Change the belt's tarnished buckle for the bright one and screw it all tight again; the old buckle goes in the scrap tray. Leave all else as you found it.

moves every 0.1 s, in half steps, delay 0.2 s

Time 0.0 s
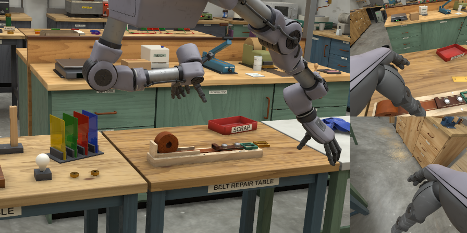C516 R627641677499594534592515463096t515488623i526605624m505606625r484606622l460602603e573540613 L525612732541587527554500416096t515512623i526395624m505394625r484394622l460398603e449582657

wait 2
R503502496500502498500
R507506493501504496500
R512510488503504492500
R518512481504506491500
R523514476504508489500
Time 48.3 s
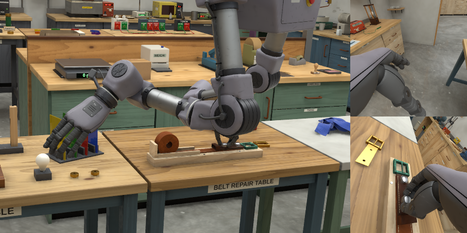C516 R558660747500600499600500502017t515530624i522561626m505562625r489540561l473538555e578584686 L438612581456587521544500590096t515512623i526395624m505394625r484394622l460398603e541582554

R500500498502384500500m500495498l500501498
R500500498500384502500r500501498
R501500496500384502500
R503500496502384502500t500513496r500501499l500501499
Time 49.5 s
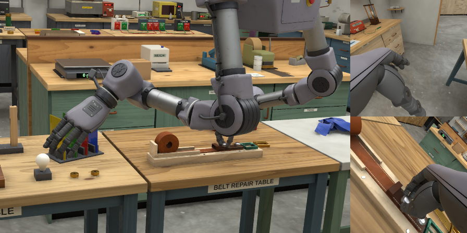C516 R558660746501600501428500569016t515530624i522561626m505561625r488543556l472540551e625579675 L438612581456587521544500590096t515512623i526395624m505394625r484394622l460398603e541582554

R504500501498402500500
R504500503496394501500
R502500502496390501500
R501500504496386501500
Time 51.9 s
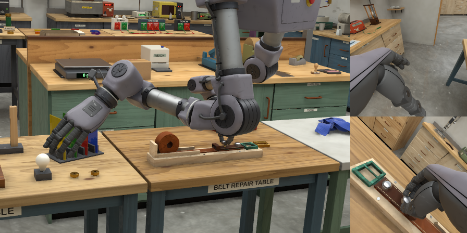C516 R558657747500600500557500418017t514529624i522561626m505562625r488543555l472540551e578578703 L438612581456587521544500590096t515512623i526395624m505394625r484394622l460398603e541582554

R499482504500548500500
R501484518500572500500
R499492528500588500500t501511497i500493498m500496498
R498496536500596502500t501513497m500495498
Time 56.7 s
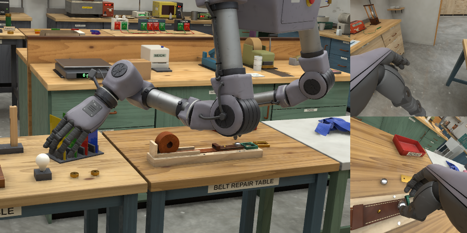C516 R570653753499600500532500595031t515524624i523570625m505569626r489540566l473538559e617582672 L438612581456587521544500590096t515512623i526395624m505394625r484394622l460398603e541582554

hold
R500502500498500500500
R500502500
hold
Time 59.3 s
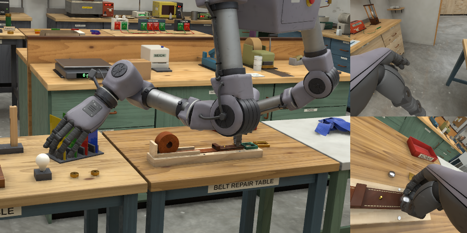C516 R571660752501600499494501600015t516532623i522563625m505561625r489540561l473538556e623580672 L438612581456587521544500590096t515512623i526395624m505394625r484394622l460398603e541582554

R502500500500412502500r500501497l500501498
R504502501500418502500
R504502501500420500500
R504502499500422500500t499516495r500501499l500501498
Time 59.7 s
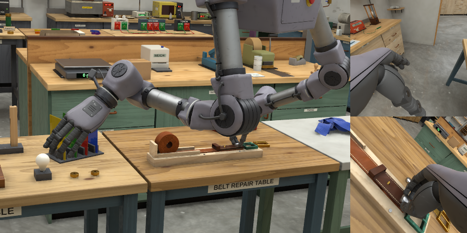C516 R571660752501600500432501573015t516531624i522563625m505560625r488541558l473538554e634573680 L438612581456587521544500590096t515512623i526395624m505394625r484394622l460398603e541582554

R502500498498420500500
R502502500498410500500
R502500500498402500500
R502500500498396502500
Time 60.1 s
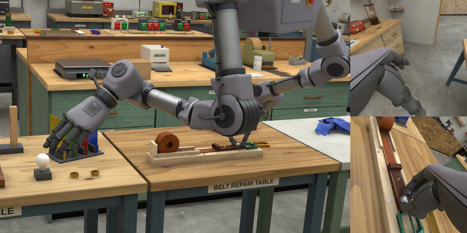C516 R571660752501600501404500527015t515532624i522563625m505561625r488542556l472539551e637567694 L438612581456587521544500590096t515512623i526395624m505394625r484394622l460398603e541582554

R502500500496390499500
R502500502496384499500
R500500502498382500500
R500502502498384500500
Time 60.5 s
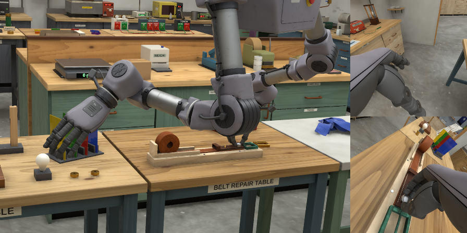C516 R572660752500600501410501456015t515532623i522563625m505561625r488542556l472540551e626567707 L438612581456587521544500590096t515512623i526395624m505394625r484394622l460398603e541582554

R500502502498382498500
R500500500498384498500
R500500500499386496500
R498500500499396496500
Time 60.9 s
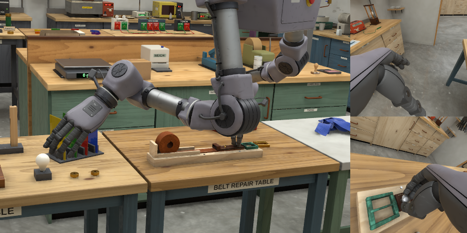C516 R571660753499600501472501404015t515532623i522563625m505561625r488542556l472540551e602572713 L438612581456587521544500590096t515512623i526395624m505394625r484394622l460398603e541582554

R498500500499412496500
R498500500500442498500
R498500500500474498500
hold
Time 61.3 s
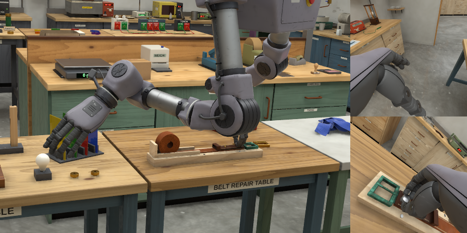C516 R571660753499600500543500410015t514532623i522563625m505561625r488542556l472540551e586575710 L438612581456587521544500590096t515512623i526395624m505394625r484394622l460398603e541582554

hold
Rt501511497i500493498m500494498
R500498500t500503499i500498499m500498499
R500496500t500499500i500501500m500501500
R500494500500504500500
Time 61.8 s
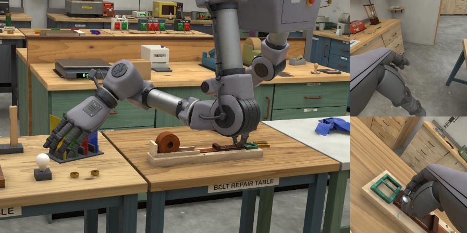C516 R571660753500600500553500415016t515531624i522563625m505561625r488542556l472540551e585576708 L438612581456587521544500590096t515512623i526395624m505394625r484394622l460398603e541582554

R500492500500526500500i500501500m500501500
R500488500500554500500t500499500i500501500m500501500
R502490500500584500500t500496500i500504500m500505500r500499502l500499501
R502494500500604500500t500494500i500505500m500507500r500499505l500499504
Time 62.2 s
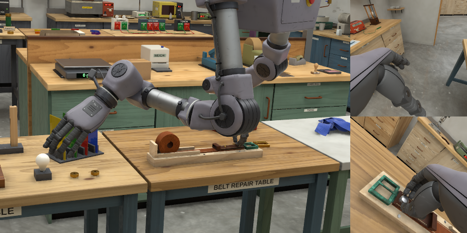C516 R571658753500600500542500409018t515530624i522564625m505563625r488542556l472540551e587576709 L438612581456587521544500590096t515512623i526395624m505394625r484394622l460398603e541582554

R504496499500614500500t500496501r500498506l500499504
R502498498500614502500t500498501r500499506l500499505
R502498498499614504500r500499505l500499505
R500500498499616504500t501499500
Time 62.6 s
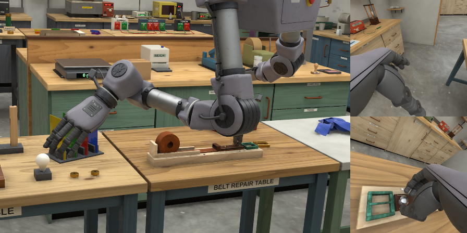C516 R572657753501600501462501407030t514525624i522569625m505570625r489540562l473538555e607571713 L438612581456587522544500590096t515512623i526395624m505394625r484394622l460398603e541582554

R500500498500614502500r500500502
R499500496500614502500
R499500496502610502500
R500500498502604502500
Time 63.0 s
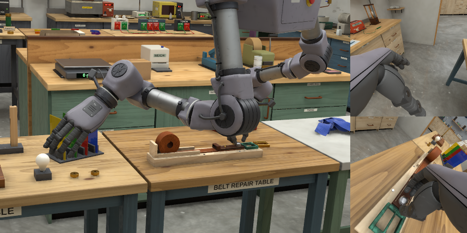C516 R572657752502600500411501454031t515524624i522569625m505570625r489540566l473538559e624567709 L438612581456587522544500590096t515512623i526395624m505394625r484394622l460398603e541582554

R498500498502596502500
R498500500502588502500
R496500497502584502500
R496500499504582501500
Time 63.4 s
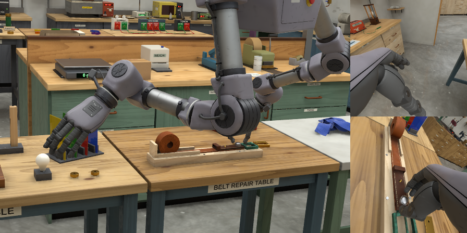C516 R572657752501600499403502523031t515524624i522569625m505570625r489540566l473538559e638564699 L438612581456587521544500590096t515512623i526395624m505394625r484394622l460398603e541582554

R496498499504582501500
R496500499504584501500
R498500500502588500500
R496500499502594498500
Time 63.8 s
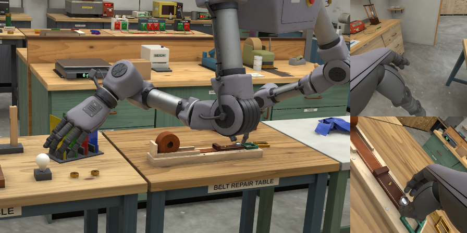C516 R571657752500600499432501573031t515524624i522569625m505570625r489540566l473538559e637571683 L438612581456587521544500590096t515512623i526395624m505394625r484394622l460398603e541582554

R496500501502606498500
R496500501502612498500
R497500504502614498500
R499500504502614498500
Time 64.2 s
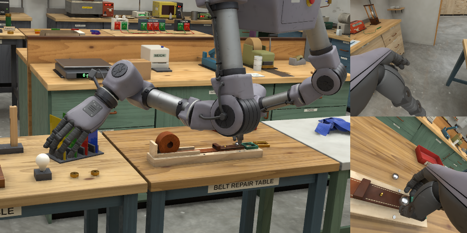C516 R571657752499600499495501600031t515524624i522569625m505570625r489540566l473538559e627578673 L438612581456587521544500590096t515512623i526395624m505394625r484394622l460398603e541582554

R498500502500614498500
R498500502498614498500
R498498502498614498500
R500498502498614498500
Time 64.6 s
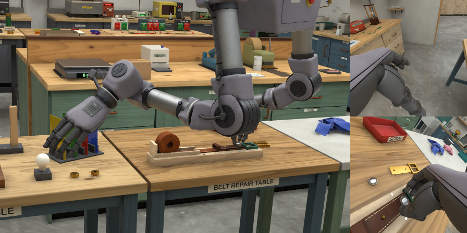C516 R571657753499600500569501573031t515524624i522569625m505570625r489540566l473538559e608584674 L438612581456587521544500590096t515512623i526395624m505394625r484394622l460398603e541582554

R500502500498614498500
R502508502498612498500
R502508502498600498500
R502506502498582498500
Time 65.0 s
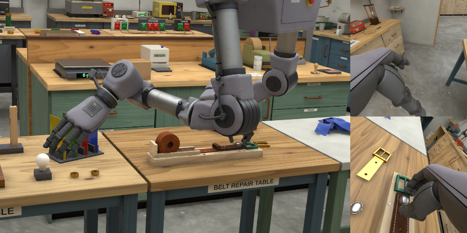C516 R571658753499600501600501491031t515524624i522569625m505570625r489540566l473538559e589583691 L438612581456587521544500590096t515512623i526395624m505394625r484394622l460398603e541582554

R500504498498550498500
hold
hold
hold
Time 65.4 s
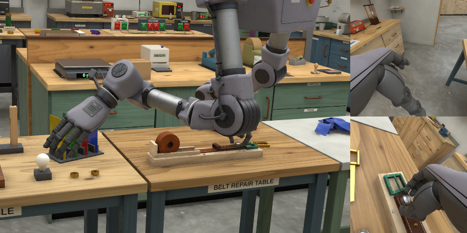C516 R571659753500600501588500453031t515524624i522569625m505570625r489540566l473538559e584580699 L438612582456587521544500590096t515512623i526395624m505394625r484394622l460398603e541582554

R502502502t500501500m500499500
R502504500498500502500t500505500i500496500m500495500
R502504500m500495500
R500502500500500500500t500505500i500496500m500495500
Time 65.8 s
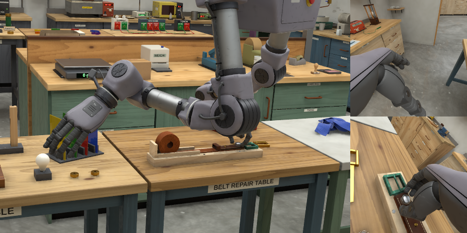C516 R571660753500600500588500453030t515524624i522569625m505569625r489540566l473538559e584580699 L438612581456587521544500590096t515512623i526395624m505394625r484394622l460398603e541582554

Rt500504500i500496500m500495500
Rt500504500i500496500m500495500
Rt499499500i500495500m500499500
R500500500500496500500t500504499i500499500m500497499
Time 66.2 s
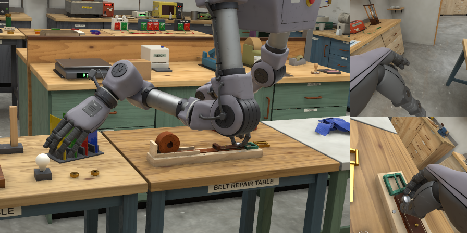C516 R571660753500600500588500453019t515530625i522564625m505563626r489540566l473538559e584580700 L438612581456587521544500590096t515512623i526395624m505394625r484394622l460398603e541582554

R500502500500474500500t501510497i500497498m500495497r500500497l500500498
R498502500500446500500
R498502500500416500500i500497499r500500497l500500497
R500500500500396500500i500496499r500500497
R500500498502388500500t500509497i500495499m500494498l500500498
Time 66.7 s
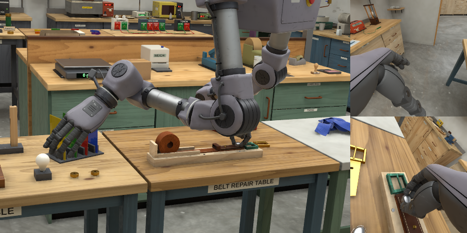C516 R571660753500600500595500470017t516531624i522563625m505562625r489540564l473538558e585581696 L438612581456587521544500590096t515512623i526395624m505394625r484394622l460398603e541582554

R500500498502386502500t500510497r500500497l500500498
R500500498502386502500t500511497i500495499m500494498r500501497l500500498
R500500498502386500500l500501498
R500500498502386500500r500501498l500501498
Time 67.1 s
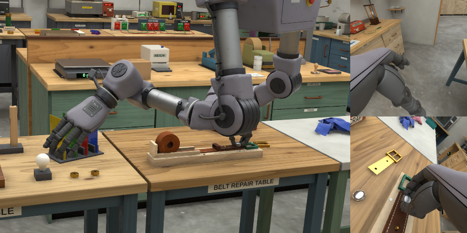C516 R571660753500600499585501553016t516531624i522563625m505562625r489540560l473538554e601585677 L438612581456587521544500590096t515512623i526395624m505394625r484394622l460398603e541582554

R500500498500386502500
R502500498500388502500r500501498l500501498
R502500498500388502500
R502500498500394502500
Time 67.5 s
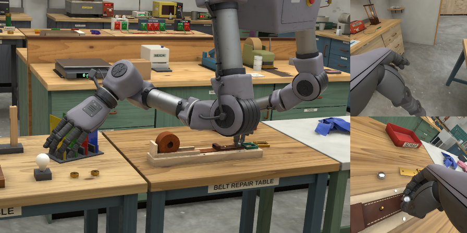C516 R571660752501600499520501598016t516532624i522563625m505562625r488541557l473539552e620581672 L438612581456587521544500590096t515512623i526395624m505394625r484394622l460398603e541582554

R502500500499402504500
R502500500499410504500
R504500501500416502500
R504500503500422502500
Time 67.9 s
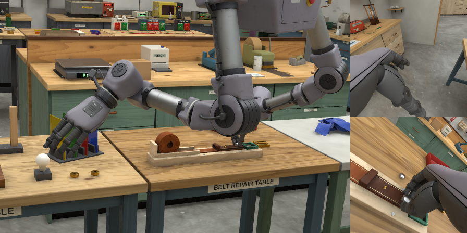C516 R571660752501600500455501589016t516531624i522563625m505562625r488542556l472539551e631576676 L438612581456587521544500590096t515512623i526395624m505394625r484394622l460398603e541582554

R504500503498422502500
R502500500498422500500
R502500500498422500500
R502500500496416499500
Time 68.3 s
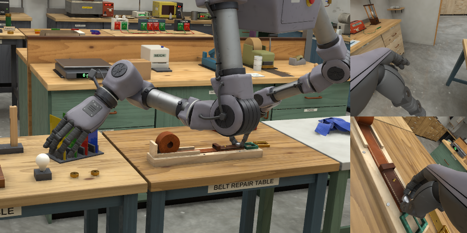C516 R572660752500600501413500550016t516532624i522563625m505562625r488542556l472539551e637569688 L438612581456587521544500590096t515512623i526395624m505394625r484394622l460398603e541582554

R502498502496404501500
R502498502498396502500
R500498502498388502500
R500498502496384499500
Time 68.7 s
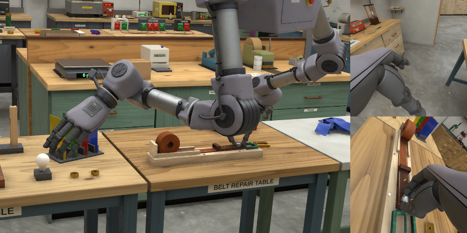C516 R572660752501600501400501492016t516532624i522563625m505562625r488542556l472539551e634565703 L438612581456587521544500590096t515512623i526395624m505394625r484394622l460398603e541582554

R500498502496384499500
R498498500498386498500
R498498500498386498500t499510497i500494498r500501500l500501500
R498498500498388498500
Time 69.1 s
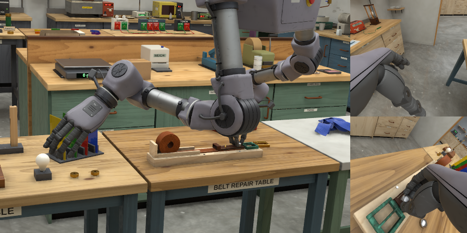C516 R572660753499600501445500416016t516532624i522563625m505562625r488542556l472539551e608571713 L438612581456587521544500590096t515512623i526395624m505394625r484394622l460398603e541582554

R498498502498386498500
R498498502499398496500
R496498499499416496500
R498498500500442498500
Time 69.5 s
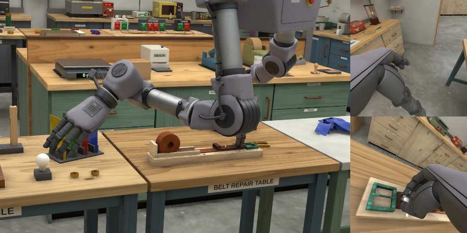C516 R572660753498600500513501401016t515532624i522563625m505562625r488543556l472540551e592573713 L438612581456587521544500590096t515512623i526395624m505394625r484394622l460398603e541582554

R498498500500474498500
hold
hold
hold
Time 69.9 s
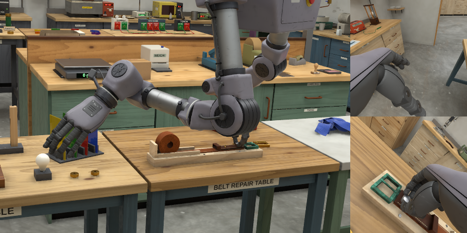C516 R572660753499600500553500415016t515531624i522563625m505562625r488543556l472540551e586576708 L438612581456587521544500590096t515512623i526395624m505394625r484394622l460398603e541582554

R500498500t500505499i500498499m500497499
R500496500t500499500i500501500m500501500
hold
R500494500500504500500
R500490500500526500500t500499500i500501500m500501500
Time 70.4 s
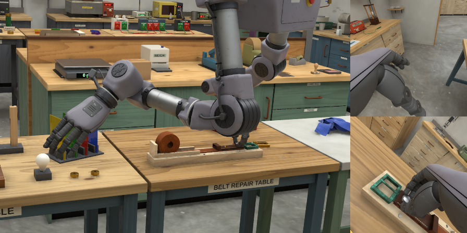C516 R572659753500600500553500415018t515530624i522564625m505563626r488543556l472540551e585576708 L438612581456587521544500590096t515512623i526395624m505394625r484394622l460398603e541582554

R502488500500554500500i500502500m500502500
R504490501500584500500t500495500i500505500m500506500r500498504l500499503
R502494500500602500500t500495500r500499505l500499504
R502498498498612502500r500499505l500499504
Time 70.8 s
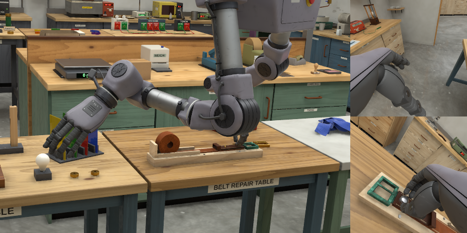C516 R572658753500600500529500404021t515529624i522566625m505565626r488543556l472540551e592574712 L438612581456587521544500590096t515512623i526395624m505394625r484394622l460398603e541582554

R502498498500614502500r500499505l500499504
R502498498500614502500r500499504l500499504
R500500498500616502500r500499503l500499503
R498500498500616502500r500499502l500499502
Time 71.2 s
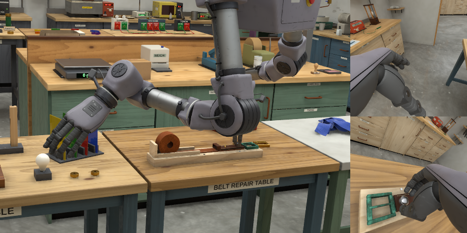C516 R572657753501600501463501407030t515525624i522569625m505570626r489541562l473539556e607571713 L438612581456587522544500590096t515512623i526395624m505394625r484394622l460398603e541582554

R499500496500616502500
R501500496499608504500r500500501
R500500498502606502500
R498500500502596502500
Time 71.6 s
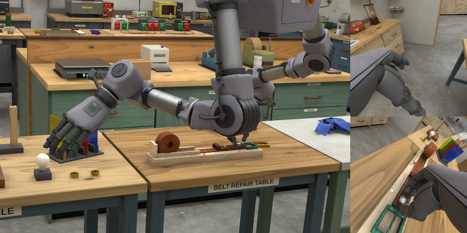C516 R572657753502600500407502463030t515525624i522569625m505570626r489540566l473537559e629565708 L438612581456587522544500590096t515512623i526395624m505394625r484394622l460398603e541582554

R496500497502588502500
R498500500502584502500
R496498499502582500500
R496498497504582501500
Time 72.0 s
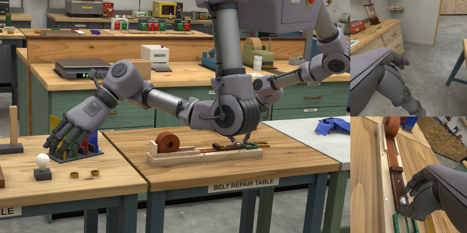C516 R572657752501600499405501531030t515525624i522569625m505570626r489540566l473537559e639565695 L438612581456587521544500590096t515512623i526395624m505394625r484394622l460398603e541582554

R496500499504584501500
R498502498502590500500
R496500501502596500500
R496500501502604498500
